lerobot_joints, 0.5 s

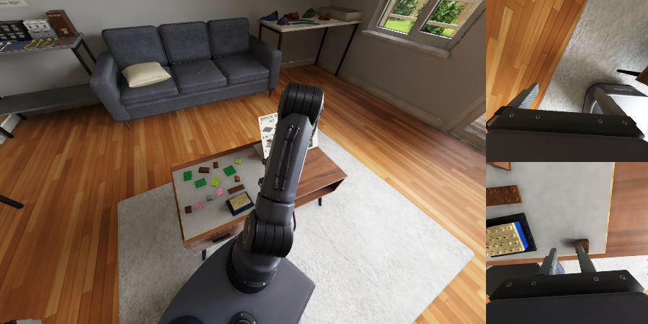R joints 52 27 -13 125 -17 12 -20, 201 -460 498, 0 0 -100, -42 -91 0, 39. L joints 27 29 -5 97 -21 46 -17, 421 437 597, 0 0 -100, 0 -100 0, 110. Torso joints 227. Base. Head -49 50. Camera 22 -58 1244, 42 -48 -77, -75 -66 0
{"right_j1.pos": 51.5, "right_j2.pos": 27.1, "right_j3.pos": -12.6, "right_j4.pos": 124.8, "right_j5.pos": -17.3, "right_j6.pos": 11.6, "right_j7.pos": -20.4, "right_grip.pos": 35, "left_j1.pos": 26.8, "left_j2.pos": 29.0, "left_j3.pos": -4.5, "left_j4.pos": 96.8, "left_j5.pos": -21.0, "left_j6.pos": 45.9, "left_j7.pos": -17.0, "left_grip.pos": 100, "t1.pos": 226.7, "forward.pos": 0.0, "left.pos": 0.0, "turn_left.pos": 0.0, "pan.pos": -48.5, "tilt.pos": 50.3}

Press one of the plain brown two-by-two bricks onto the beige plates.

{"right_j1.pos": 62.4, "right_j2.pos": 30.6, "right_j3.pos": -8.0, "right_j4.pos": 120.8, "right_j5.pos": -16.4, "right_j6.pos": 10.7, "right_j7.pos": -27.1, "right_grip.pos": 35, "left_j1.pos": 26.8, "left_j2.pos": 29.0, "left_j3.pos": -4.6, "left_j4.pos": 96.8, "left_j5.pos": -21.0, "left_j6.pos": 45.9, "left_j7.pos": -17.0, "left_grip.pos": 100, "t1.pos": 226.8, "forward.pos": 0.0, "left.pos": 0.2, "turn_left.pos": 0.0, "pan.pos": -48.5, "tilt.pos": 50.3}
